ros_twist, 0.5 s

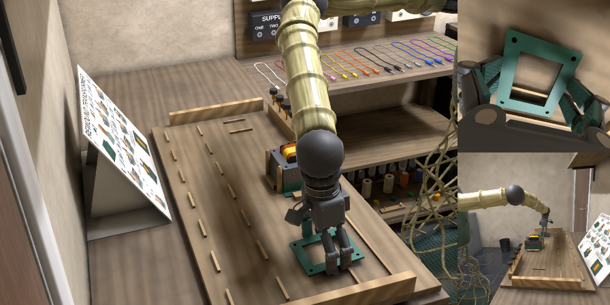R 819 143 32, -10 2 -99, -24 -97 0, 100. Camera 1353 738 728, -41 -76 -51, -86 50 -5

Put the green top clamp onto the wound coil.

twist: {linear: {x: -0.047, y: -0.096, z: 0.073}, angular: {x: -0.06, y: -0.03, z: 0.00}}
gripper: {position: 0.089}
